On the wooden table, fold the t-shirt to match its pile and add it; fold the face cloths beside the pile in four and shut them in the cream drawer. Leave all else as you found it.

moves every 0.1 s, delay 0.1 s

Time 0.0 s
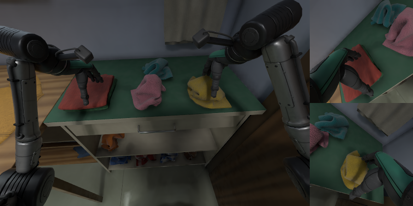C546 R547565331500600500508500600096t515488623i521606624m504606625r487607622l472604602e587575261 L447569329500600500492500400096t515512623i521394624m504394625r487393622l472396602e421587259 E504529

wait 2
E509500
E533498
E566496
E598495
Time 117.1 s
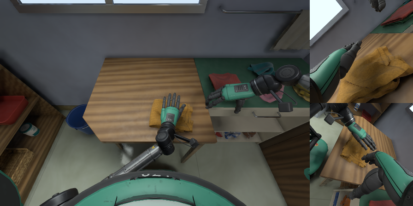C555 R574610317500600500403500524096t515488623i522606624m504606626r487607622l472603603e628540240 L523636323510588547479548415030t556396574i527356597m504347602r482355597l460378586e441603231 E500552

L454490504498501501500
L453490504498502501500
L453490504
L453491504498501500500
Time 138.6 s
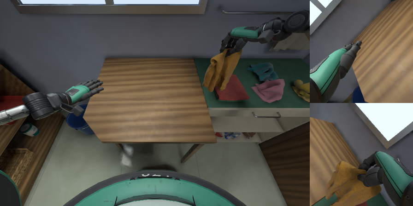C555 R577576366488597520448477582002t511539624i521555626m504556626r487549622l472550609e621548259 L430617330505598520475521406030t556396574i527356597m504347602r482355597l460378585e374542233 E500552

R519500519502508500500
R519499519502508500500
R519499519502508500500
R519500519502508501500
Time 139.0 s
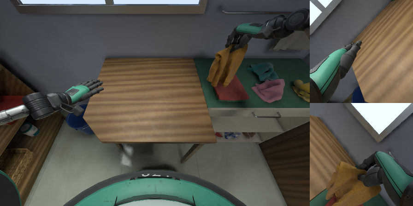C555 R587576375490597524459474588002t511539624i521555626m504557626r487549622l472550609e619549262 L430617330505598520475521406030t556396574i527356597m504347602r482355597l460378585e374542233 E500552

R518500520502508501500
R518499520502508500500r501498499
R517500520502508500500
R516499521502509500500
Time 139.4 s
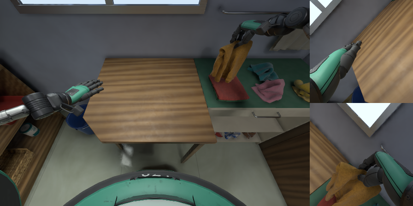C555 R595576384492596527470472591002t511539623i521555626m504557626r487549622l472550609e616550267 L430617330505598520475521406030t556396574i527356597m504347602r482355597l460378585e374542233 E500552

R516499521502509500500
R515499521502508500500
R515500521502508500500
R514501522502508500500
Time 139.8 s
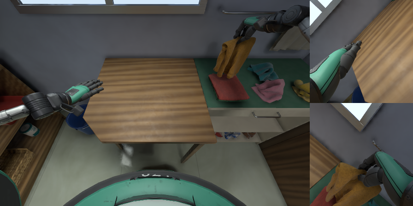C555 R602577394495595530482470593002t510539623i521555626m504557626r487549622l472550609e611550273 L430617330505598520475521406030t556396574i527356597m504347602r482355597l460378585e374542233 E500552

R513502523502507500500
R513503523502507500500
R512504523502507500500
R509503519502506499500
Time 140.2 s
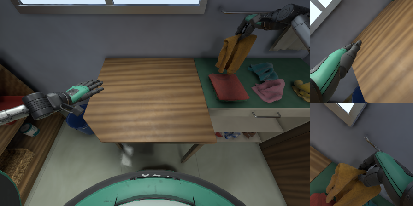C555 R608578403497595532492467594002t510539623i521555626m504557626r487549622l472550609e604548281 L430617330505598520475521406030t556396574i527356597m504347602r482355597l460378585e374542233 E500552

R506502513502504499500
R503500507
R501500502
hold
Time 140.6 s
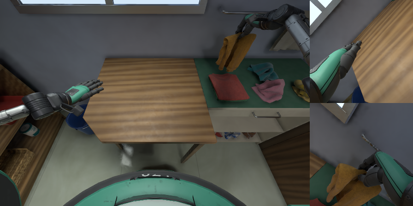C555 R610579408499594534496466594002t510539623i521555626m504557626r487549622l472550609e597546287 L430617330505598520475521406030t556396574i527356597m504347602r482355597l460378585e375542233 E500552

R501500500500501499500
hold
R500499500
hold
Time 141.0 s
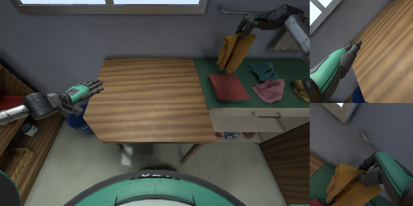C555 R610579409500594534497466594002t510539623i521555626m504557626r487549622l472550609e597546287 L430617330505598520475521406030t556396574i527356597m504347602r482355597l460378585e374542233 E500552

hold
hold
E489496
E464489
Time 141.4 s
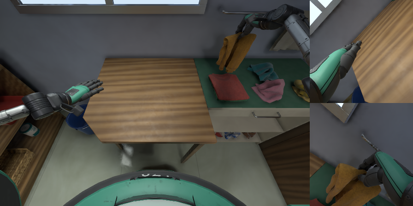C555 R610579409500594534496466594002t510539623i521555626m504557626r487549622l472550609e597546287 L430617329505598520475521406030t556396574i527356597m504347602r482355597l460378585e374542233 E500552

E432480
R500499500500500501500 E409473
E404471
E422476
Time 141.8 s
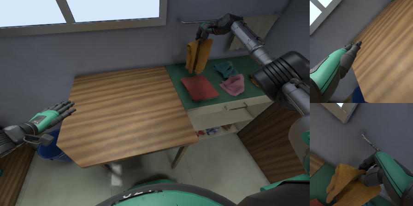C550 R555581430490594533471466589002t510539623i521555626m504557626r487549622l472550609e576548310 L404619304499598521502521402030t556396574i527356597m504347602r482355597l460378585e378544196 E484547

hold
hold
hold
hold
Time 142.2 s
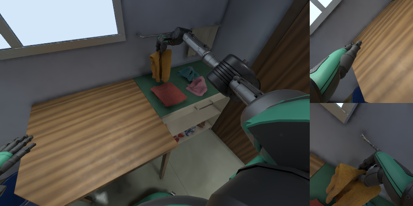C546 R511583436483594530452466581002t510539623i521555626m504557626r487549622l472550609e557549323 L390620281495598520523521405030t556396574i527356597m504347602r482355597l460378585e387546170 E472543

hold
hold
hold
hold
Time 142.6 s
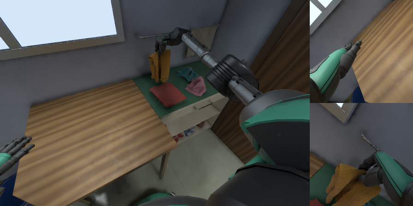C546 R510583436483594530452466581002t510539623i521555626m504557626r487549622l472550609e556550323 L389620280494598520523521405030t556396574i527356597m504347602r482355597l460378585e387546169 E471543

hold
hold
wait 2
R501500499
R502504497501500500500
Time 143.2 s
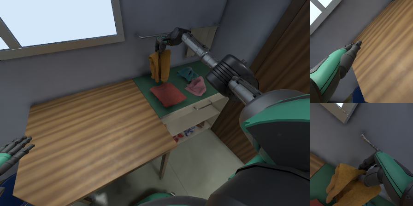C546 R510583436483594530452466581002t510539623i521555626m504557626r487549622l472550609e556550323 L389620280494598520523521405030t556396574i527356597m504347602r482355597l460378585e387546169 E471543

R503509495
R503514493501500501500
R504516491
R505517490502500501500e521511493
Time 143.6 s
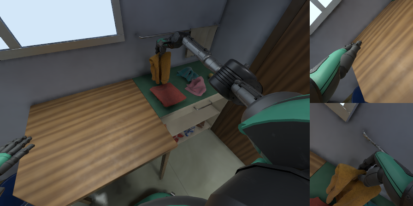C546 R511586434482593531452465580002t510539623i521555626m504557626r487549622l472550609e561553322 L389620280495598520523521405030t556396574i527356597m504347602r482355597l460378585e387546169 E471543

R506516489502500502500
R506516488
R506515488501500501500
R506515488502500501500
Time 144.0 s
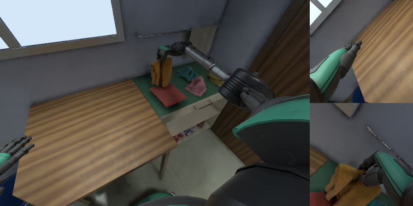C546 R513593430481592533453462580002t510539623i521555626m504557627r487549622l472550609e569557319 L390620280495598520523521405030t556396574i527356597m504347602r482355597l460378585e387546169 E471543

R507515487502500501500
R508514486502500501500
R507514486
R507514486501500501500
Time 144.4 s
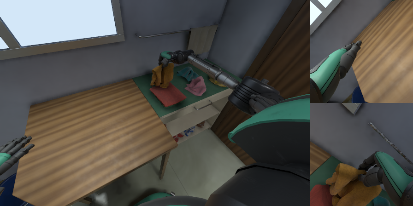C546 R516600424480591536454459578001t510539623i521555626m504557627r487549622l472550609e577561314 L390620280495598520523521405030t556396574i527356597m504347602r482355597l460378585e387546169 E471543

R507514486502500502500
R508513486
R508513485501500501500
R508513486502500501500
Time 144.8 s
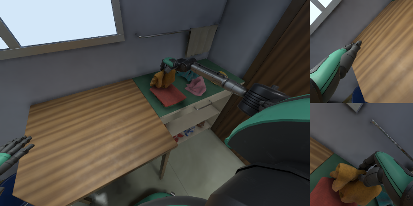C546 R519606418478590538455456577001t510539623i521555626m504557627r487549622l472550609e584563310 L390620280495598520523521405030t556396574i527356597m504347602r482355597l460378585e387546169 E471543

R508514486
R507514486501500501500
R507513486502500501500
R508513486502500501500
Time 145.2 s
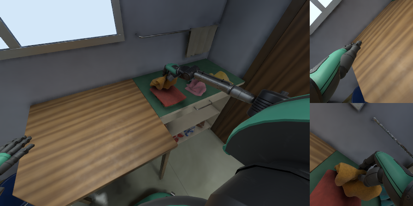C546 R522611412477589540455453576001t510539623i521555626m504557627r487549622l472550609e590565305 L390620280495598520523521405030t556396574i527356597m504347602r482355597l460378585e387546169 E471543

R508513486501500502500
R508514486501500502500
R508514485502500501500
R508513485502500501500
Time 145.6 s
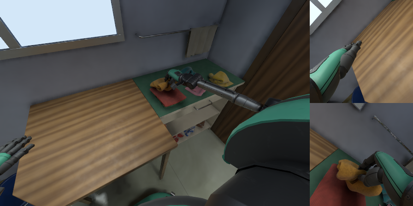C546 R526617407475587543456451575001t510539623i521555626m504557627r487549622l472550609e594568300 L390620280495598520523521405030t556396574i527356597m504347602r482355597l460378585e387546169 E471543

R507513486502500501500
R507513486502500501500
R508513485502500501500
R508512485
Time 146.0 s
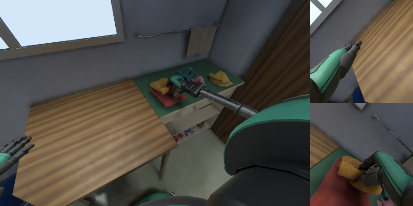C546 R529623400474585545457448573001t510539623i521555626m504557627r487549622l472550609e596573293 L390620280495598520523521405030t556396574i527356597m504347602r482355597l460378585e387546169 E471543

R508512485501500501500
R508511485502500501500
R509511485502500501500
R509511485502500501500
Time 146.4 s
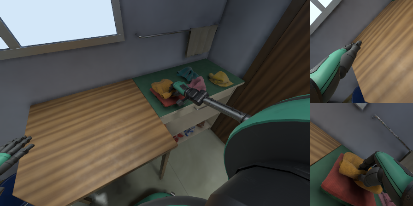C546 R532628394473584547457445572001t510539623i521555626m504557627r487549622l472550609e598578285 L390620280495598520523521405030t556396574i527356597m504347602r482355597l460378585e387546169 E471543

R509511485
R507509487501500501500
R505507490
R504506494
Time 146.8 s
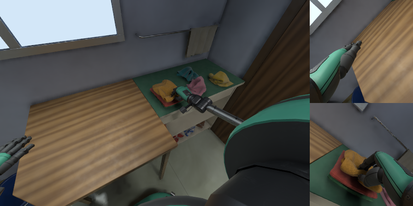C546 R536631388471582550458442570002t510539623i521555626m504557627r487550622l472550609e600580278 L390620280495598520523521405030t556396574i527356597m504347602r482355597l460378585e387546169 E471543

Rr501494497
hold
hold
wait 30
R501501499
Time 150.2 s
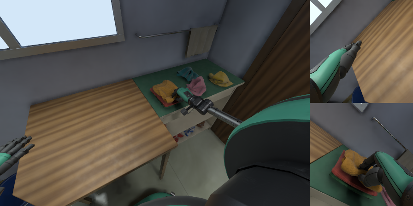C546 R536632387471581550458442570002t510539623i521555626m504557627r487549622l472550609e601581277 L390620280495598520523521405030t556396574i527356597m504347602r482355597l460378585e387546169 E471543

R500498499
R500498499
hold
hold
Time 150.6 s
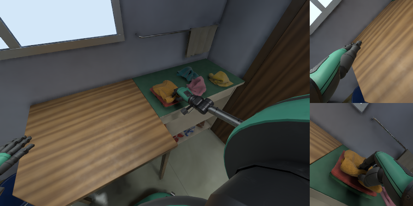C546 R536631387471582550458442570002t510539623i521555626m504557627r487548622l472550609e601580277 L390620280495598520523521405030t556396574i527356597m504347602r482355597l460378585e387546169 E471543

R500498500t509534483i499478490
R501496500t508524490i499486494m500492496r500502499l499504501
Rt506503498i500501498m500503498r500510500l499510501
R500499500t505488501i501511499m500510499r500516501l499518501
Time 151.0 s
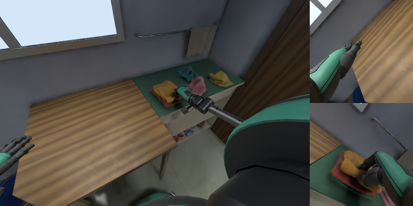C546 R537630387471582550458443570002t510539623i520556626m504557627r487549621l472552610e602580277 L390620280495598520523521405030t556396574i527356597m504347602r482355597l460378585e387546169 E471543

Rt505485501i501513499m500511499r500518501l500513500
Rt504484501i500512500m500510500r501512500l501507499
Rt501493500i500505500m500504500l502505499
Rt500499500m500501500r500502500
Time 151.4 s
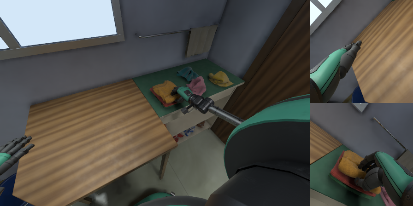C546 R537630387471582549458443570030t516524624i521570625m504569625r488568622l472567610e602580277 L389620280494598520523521405030t556396574i527356597m504347602r482355597l460378585e387546169 E471543

Ri500498500m500499500
Ri500501500
R500499499t500502500i500501500r500498500l500499500
R503497495i500501500r500499500
R506495490t500498500i500501500m500502500r500502500l500503500
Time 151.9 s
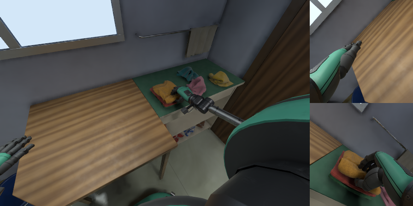C546 R536630386471582550458443570029t515525624i521570625m504569625r487569622l473570610e602580277 L389620280494598520523521405030t556396574i527356597m504347602r482355597l460378585e387546169 E471543

R508493485t499496500i500502500m500503500r500505500l500505500
R509491483t499495500m500503500r500505500l500505500
R510488484497500499500i500502500m500502500
R509485485495500497500t500497500i500502500m500502500r500502500l500502500
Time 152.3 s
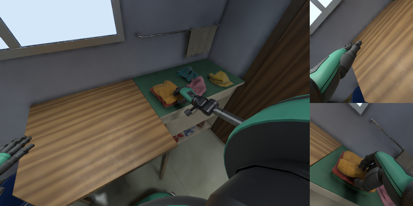C546 R540627381471582550458443570034t515522624i521572625m504572625r487572622l473574610e605578271 L390620280495598520523521405030t556396574i527356597m504347602r482355597l460378585e387546169 E471543

R508482486494500497500
R506481488494500497500t500498500i500502500m500502500r500502500l500502500
R504481493493500496500
R503481499493499496500t500498500i500502500m500502500r500502500l500502500
